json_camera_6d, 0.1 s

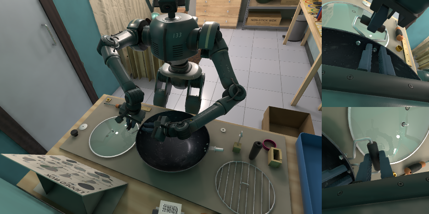R -148 86 853, -20 61 77, -90 -42 10, 17. L -75 99 850, -81 0 59, 33 -83 45, 15. Base. Camera 748, -10 -71 -69
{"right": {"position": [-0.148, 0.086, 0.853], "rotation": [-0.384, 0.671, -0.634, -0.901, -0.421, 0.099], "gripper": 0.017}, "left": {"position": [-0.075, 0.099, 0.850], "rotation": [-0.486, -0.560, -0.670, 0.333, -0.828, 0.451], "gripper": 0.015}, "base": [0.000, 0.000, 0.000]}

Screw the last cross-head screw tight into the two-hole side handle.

{"right": {"position": [-0.147, 0.086, 0.852], "rotation": [-0.385, 0.670, -0.634, -0.902, -0.419, 0.105], "gripper": 0.000}, "left": {"position": [-0.078, 0.099, 0.849], "rotation": [-0.568, -0.130, -0.813, 0.014, -0.989, 0.149], "gripper": 0.015}, "base": [0.000, 0.000, 0.000]}
